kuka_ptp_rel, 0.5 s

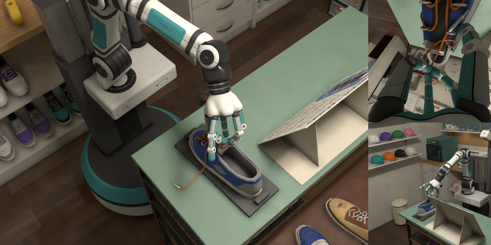R joints -10 6 96 -31 50 -12, 672 6 168, 56 -31 -77, 72 64 26, 0, tips 0 -6 135, 89 -29 145, 4 4 136, -7 5 134, -89 -29 145. Torso joints 455. Base. Camera 1087 -420 1114, -48 33 -81, 66 75 -8

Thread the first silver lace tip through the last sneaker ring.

PTP_REL {A1 0.05, A2 -0.74, A3 1.40, A4 -0.48, A5 -1.31, A6 0.33}
